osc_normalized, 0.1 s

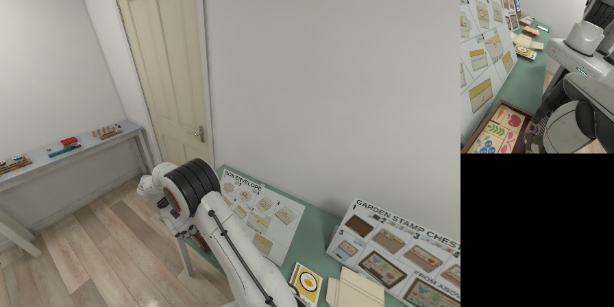R 499 156 104, 6 -25 -97, -87 -49 7, 10, tips 22 43 176, 22 86 178, 10 65 89, -15 61 79, -31 60 72. Base. Camera 26 132 844, 78 -24 -57, -29 -96 0

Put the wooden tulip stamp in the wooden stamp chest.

[-0.023, -0.011, -0.033, 0.053, 0.044, 0.000, 1.00, 0.000, 0.000, 0.000, 0.000, 0.000, 0.000, 0.000, 0.000, 0.000, 0.000, 0.000, 0.000, 0.000, 0.000, 0.000, 0.000, 0.000, 0.000]
